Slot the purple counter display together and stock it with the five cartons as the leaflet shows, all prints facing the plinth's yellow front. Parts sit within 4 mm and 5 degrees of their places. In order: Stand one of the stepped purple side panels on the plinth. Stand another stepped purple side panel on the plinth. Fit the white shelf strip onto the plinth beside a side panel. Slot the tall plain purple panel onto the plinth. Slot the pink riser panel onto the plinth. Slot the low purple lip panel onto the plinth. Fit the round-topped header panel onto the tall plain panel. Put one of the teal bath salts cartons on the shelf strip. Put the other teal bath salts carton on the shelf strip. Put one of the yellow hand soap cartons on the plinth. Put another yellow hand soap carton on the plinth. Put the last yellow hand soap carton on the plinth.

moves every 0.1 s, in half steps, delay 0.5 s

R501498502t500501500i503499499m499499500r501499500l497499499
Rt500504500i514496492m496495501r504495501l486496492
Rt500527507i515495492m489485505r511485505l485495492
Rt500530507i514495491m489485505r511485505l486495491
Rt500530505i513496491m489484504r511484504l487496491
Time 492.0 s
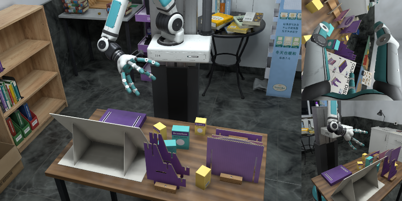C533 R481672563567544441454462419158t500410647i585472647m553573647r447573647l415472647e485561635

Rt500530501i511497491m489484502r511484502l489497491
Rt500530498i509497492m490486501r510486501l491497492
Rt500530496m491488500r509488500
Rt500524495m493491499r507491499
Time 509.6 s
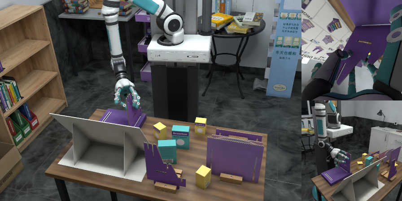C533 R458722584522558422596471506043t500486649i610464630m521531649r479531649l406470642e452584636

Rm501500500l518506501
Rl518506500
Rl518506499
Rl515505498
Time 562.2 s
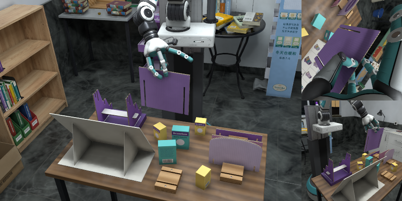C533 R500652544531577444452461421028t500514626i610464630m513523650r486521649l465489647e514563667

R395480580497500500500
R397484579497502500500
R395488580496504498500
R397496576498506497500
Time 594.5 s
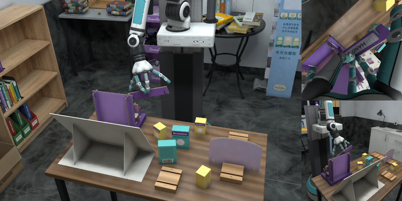C533 R475710605515588454466461415007t500502642i610464630m507514651r493515651l388464629e497566672

R486546505
R500524500
hold
R503498500
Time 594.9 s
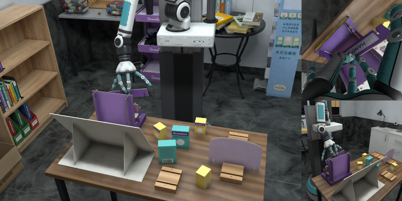C533 R452717613505586450463455419007t500502642i610464630m507514651r493515651l388464629e483573672

hold
R503498500498502501500
R503498500500502507500
R504496502504502512500
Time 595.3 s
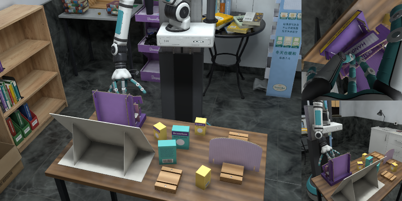C533 R448725614503587450463455419007t500502642i610464630m507514651r493515651l388464629e479577669

R504496502503502515500
R504496502503502515500
R504496502503502515500
R504498502502502513500
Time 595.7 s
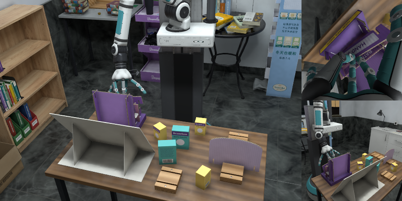C533 R449725614502586450463454419007t500502642i610464630m507514651r493515651l388464629e480577669

R504512502
R501526502502500503500
R500528503
R500524503500500500500
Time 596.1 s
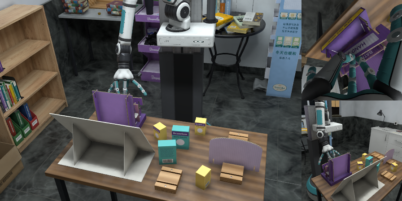C533 R449725614493587452466453419007t500502642i610464630m507514651r493515651l388464629e482576668

R500530503
R501540502
R501538502
R501530502
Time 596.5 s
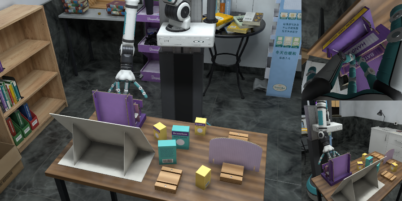C533 R449728614487588454469452418007t500502642i610464630m507514651r493515651l388464629e482578665

R501522502
R501516502
hold
hold
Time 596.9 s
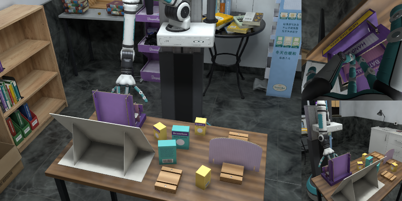C533 R449736614487588453468452418007t500502642i610464630m507514651r492515651l388464629e478584662

hold
hold
hold
Rt500489505m505506501r495506501
